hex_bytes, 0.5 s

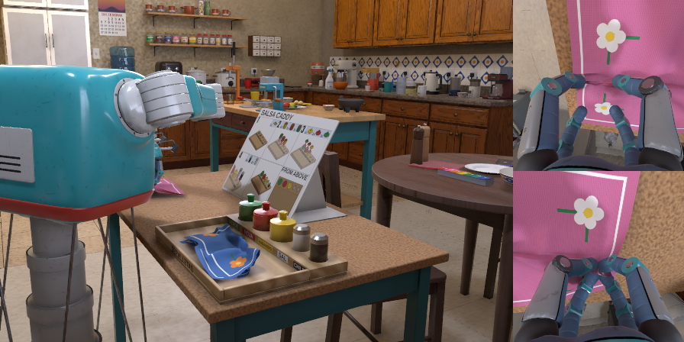R -328 362 1448, 6 99 -13, -29 -11 -95, 6, tips 0 -11 121, 9 0 120, 0 9 120, -6 0 119. L -405 356 1607, -8 99 13, 95 12 -28, 48, tips 0 31 123, 30 0 124, 0 -30 123, -30 0 124. Base. Camera 1183, 0 21 98, 100 -1 0

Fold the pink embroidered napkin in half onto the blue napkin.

800800800800800800FFF8008008008008008008008008008008008007CF8577DD80080080087E80080580380080080080080E80480E800802800800800
